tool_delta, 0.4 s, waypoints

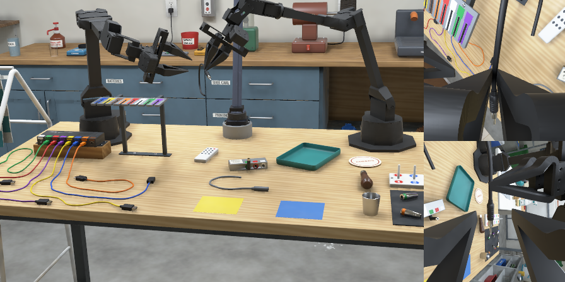R -84 317 1717, 91 35 21, 37 -93 -5, 32. L -25 331 1748, -56 82 -10, 79 57 24, 4. Camera 627, -1 30 95, 100 4 0

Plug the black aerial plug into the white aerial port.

R500500500500500500500 L501500500500500499496
